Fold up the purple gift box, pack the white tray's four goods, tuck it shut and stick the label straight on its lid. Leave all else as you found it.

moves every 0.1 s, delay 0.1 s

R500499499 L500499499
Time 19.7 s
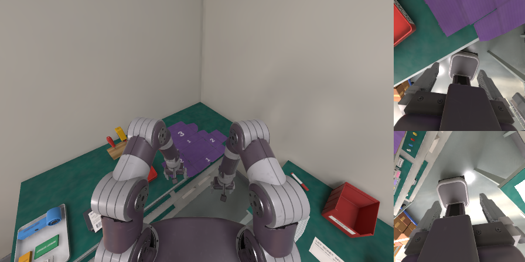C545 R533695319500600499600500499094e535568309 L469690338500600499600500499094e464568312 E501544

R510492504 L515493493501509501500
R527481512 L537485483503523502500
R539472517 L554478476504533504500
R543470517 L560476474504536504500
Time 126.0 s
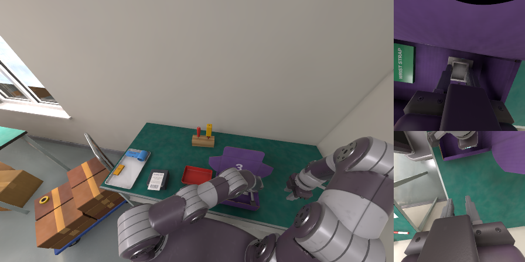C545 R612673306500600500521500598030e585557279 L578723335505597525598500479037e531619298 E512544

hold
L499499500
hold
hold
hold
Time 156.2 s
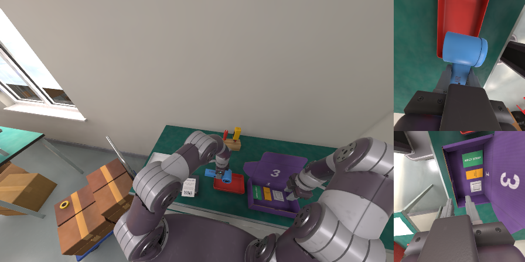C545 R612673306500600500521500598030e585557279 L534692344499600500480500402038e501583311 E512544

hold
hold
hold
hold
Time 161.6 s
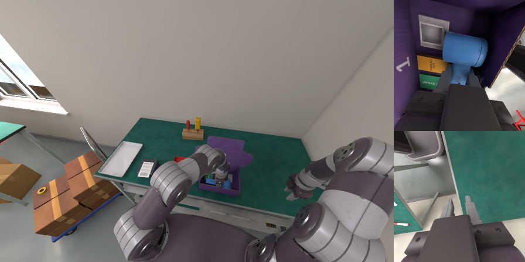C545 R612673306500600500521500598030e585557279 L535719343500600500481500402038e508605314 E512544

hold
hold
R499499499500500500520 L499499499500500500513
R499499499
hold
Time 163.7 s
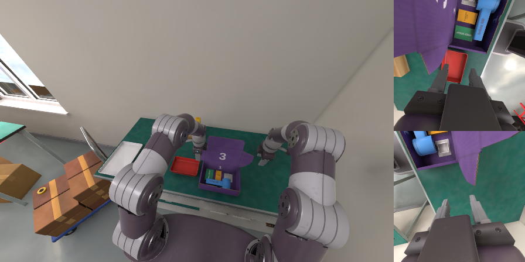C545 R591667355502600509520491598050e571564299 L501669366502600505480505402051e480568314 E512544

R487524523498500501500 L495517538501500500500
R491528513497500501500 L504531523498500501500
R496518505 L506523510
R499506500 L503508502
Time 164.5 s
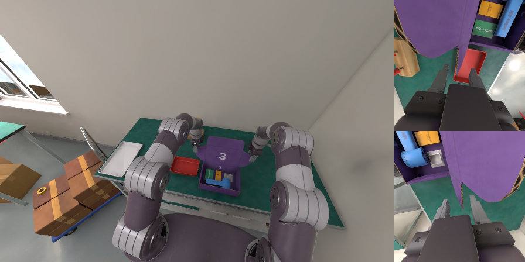C545 R585677365502600506520494598050e569576309 L498676384501600507480507402051e480580325 E512544

hold
hold
hold
hold
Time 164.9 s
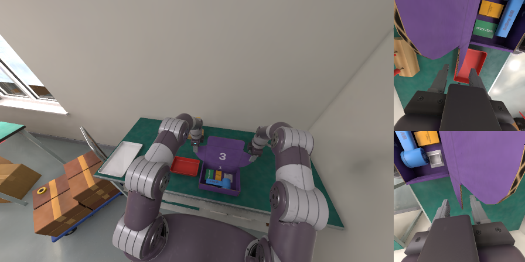C545 R585677365502600506520494598050e569576308 L498676384501600506480507402051e480580325 E512544

R499499499
hold
hold
R497499490497500501460 L497499491496500500460
R494498481494502502460 L495498483493499501460
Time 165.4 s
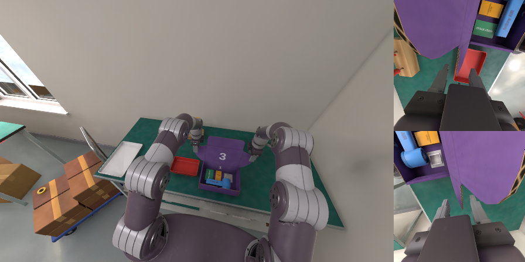C545 R584677365501600506520494598050e569576309 L498676383501600506480506402051e480580325 E512544

R494498481495510501460 L495498481495491501460
R495499484498520501486 L497499483498481500482
R493499484500530500500 L500499482500470500500
R490499483500537500500 L502499480500463500500
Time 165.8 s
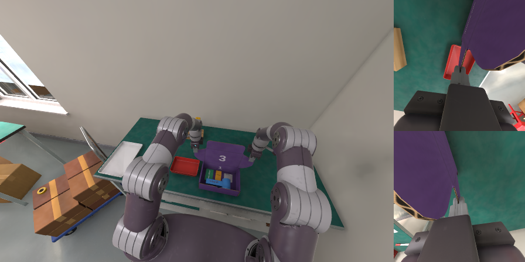C545 R582677358500600500539500592002e569574307 L497676376500600500499500400002e479578324 E512544

R486499484500541501500 L505499479499459500500
R484499486500542501500 L508499479499457500500
R482499488500543501500 L512499480499456500500
R480499490500543501500 L515499481499457500500
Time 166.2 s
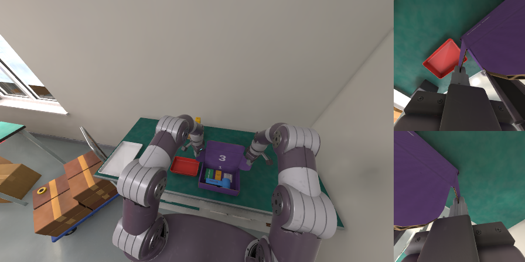C545 R577677352500600500584499554002e566570304 L499676368500600501555501417002e480573319 E512544

R479500493500542501500 L517499484498458499500
R480499496500539501500 L518499487498460499500
R482499498500535501500 L517499490499465499500
R484499500501530501500 L515499493499470499500
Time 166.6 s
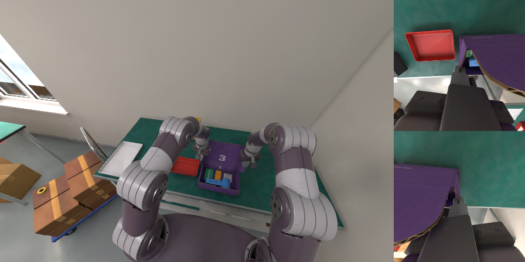C545 R569677350501600500600499497002e562568303 L506676362500600501593501463002e484572316 E512544

R488499501501523501500 L512499496499477499500
R491499501501517501500 L509499497499483499500
R495499501501509500500 L504499498499491499500
hold
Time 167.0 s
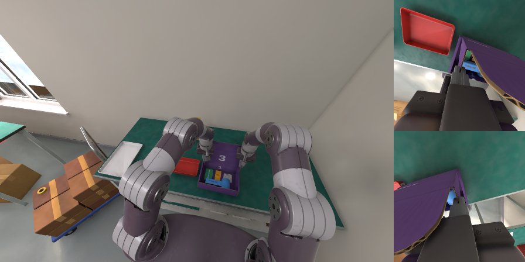C545 R565677350500600500594500467002e559567303 L511676361500600501600500493002e487572315 E512544

hold
R499499499
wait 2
R499499499500500500540 L499499498499500500540
R499499499500500500540 L499499498499500500540
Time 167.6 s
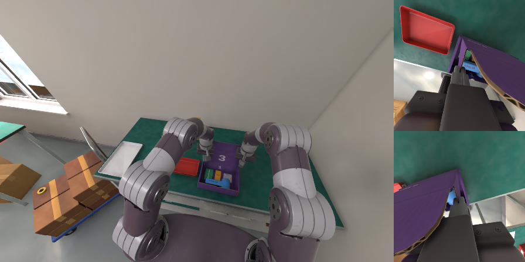C545 R565677350500600500594500466002e559567303 L511676361500600501600500493007e487572315 E512544

R499499499501500500540 L500499499500500500528
R499500499501500500515
hold
hold
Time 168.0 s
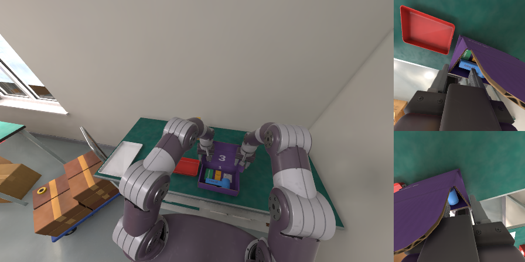C545 R565677350500600500594500466050e559567303 L511676361500600500600500493051e487572315 E512544

R503490498500498501500 L496490500499501498500
R510474495499495503500 L489474503497504496500
R514471495499503507500 L486471507496497494500
R514483500498519511500 L487484509494482492500
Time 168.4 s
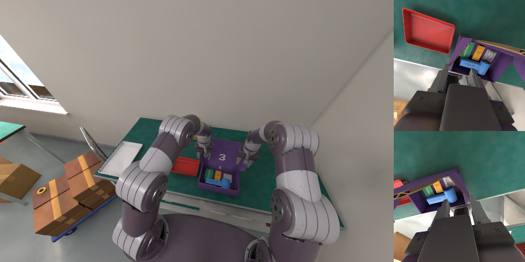C545 R567671349497600499595503470050e560565301 L508669362504600498599496491051e484570314 E512544

R514497506497531513500 L489497512492470490500
R514502509496534513500 L490502514491465490500
R514501509496535513500 L490501515491464490500
R514500508497535513500 L490500513492465490500
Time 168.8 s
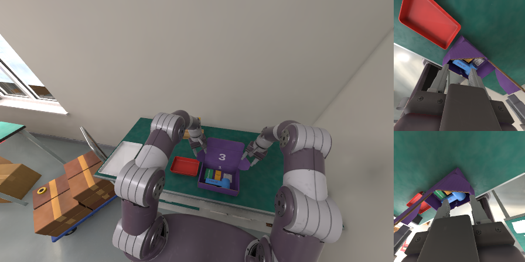C545 R573669352479598500572516432050e569566301 L504668367520598492593484534051e477570318 E512544

R514500507498535512500 L490500512492465489500
R514500508497535512500 L490500513493465489500
R514500510497535513500 L489501515492465490500
R515500510497535513500 L489501516492465490500
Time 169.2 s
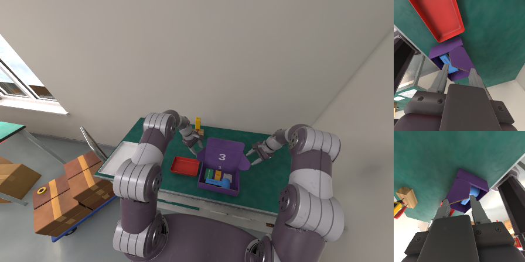C545 R579670356464593510526520405050e577570302 L500668373538592495561479576051e470572322 E512544

R515511509497531513500 L490511515492469489500
R513528508497523514500 L491528512491477489500
R500535508498513514500 L502535507492486489500
R481528509499505511500 L521528500495495490500
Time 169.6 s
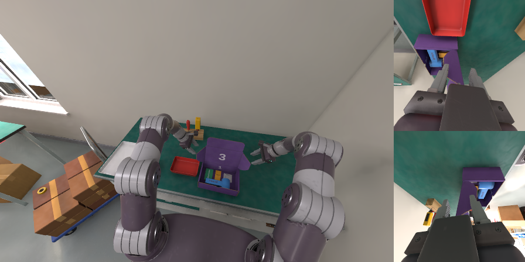C545 R585677361453585522483516403050e586578303 L497676380552585501523485596051e464578327 E512544

R465516506501500508500 L534516491498500491500
R458506501503499507500 L538506484500502493500
R463501489506499504500 L528501475504502494500
R475502472510499501500 L511501464509501496500
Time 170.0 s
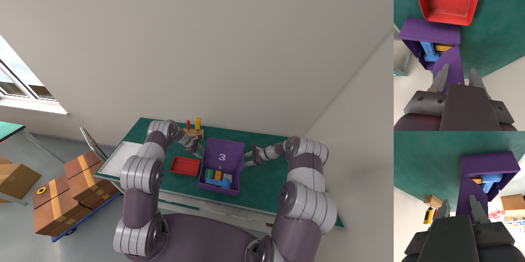C545 R571683362443579524479515403050e585586306 L510682376562579499520485597051e467586329 E512544

R486506463517499498500e499491491 L498505459516500496500e496491469
R490512462526500495500 L494512459525501494500
R494513472525500494500 L494514470525501495500
R498508486514500496500 L495509484
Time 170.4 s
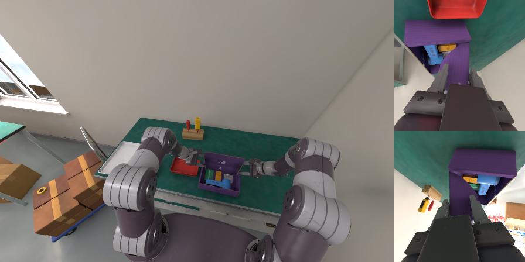C545 R565687349446571545481542411050e584580301 L510685361568571520518458589051e466584318 E512544

L498504496504500500500
hold
R499500500
L500499497
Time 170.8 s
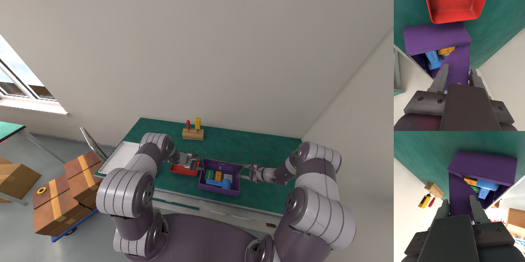C545 R565688347448569550482548414050e585582298 L509687360568569525517452586051e465586313 E512544

R498498498501500500510 L501499498503501499460
R498499498503500499500 L502499499508501498460
R498499499503500499500 L502499500512501498461
R499499499502500500500 L501500499514501498500
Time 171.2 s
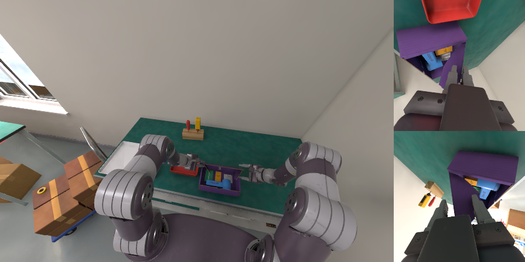C545 R565688347448568551483551415060e585582298 L510686360569566530517445582013e465587312 E512544

R507490494504501499500 L501500499511501498500
R521476484508502496500 L501500500506500498500
R522463484501502494500e498466471 L501499500
R509456494484503494500
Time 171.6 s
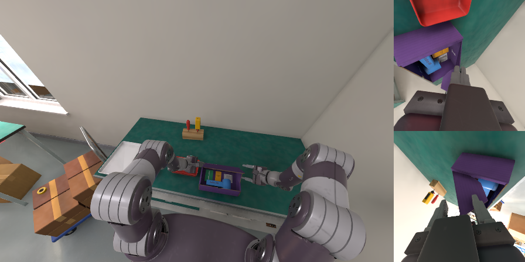C545 R570682343452566557483557419060e586579294 L510687360571560537516435574003e465590309 E512544

R496454504472505494500 L500499500501500500500
R489455508469506494500
R480463508474506494500
R463478507485503496500
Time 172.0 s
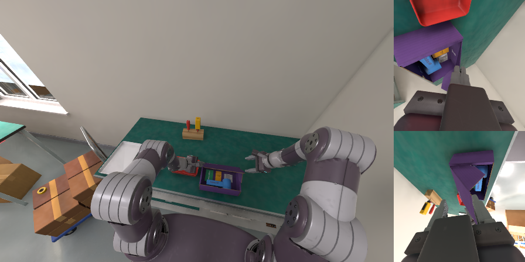C545 R569664345461586532481526405060e576559289 L510687360571560537517435574003e465590309 E512544

R446492507494501499500
R438499507
R441502502
R450508494499500501500
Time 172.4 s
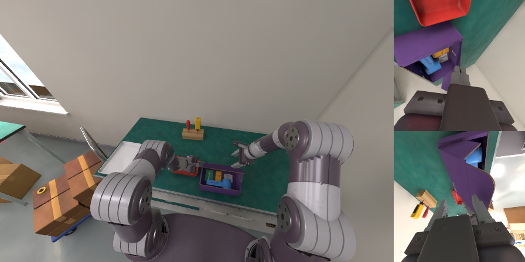C545 R547661348464590524480517404060e562554291 L510687360571560537517435574003e465590309 E512544

R464515487497500501500
R480522484494500502500
R492526486491500503500
R497531491490500503500
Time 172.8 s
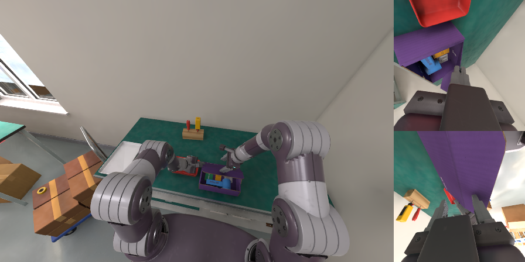C545 R535668343463591518479511403060e554556294 L510687360571560537517434573003e465590309 E512544

R499532498490500503500
R500531505490500503500
R502528511490500503500
R503525517490501503500
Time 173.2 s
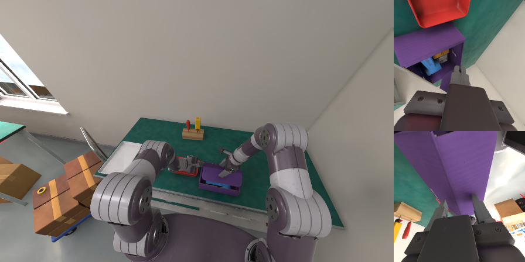C545 R534680342459591502480493402060e556565304 L510687361570560538517434573003e465590309 E512544

R503519518492501502500
R502510511
R501504504
hold
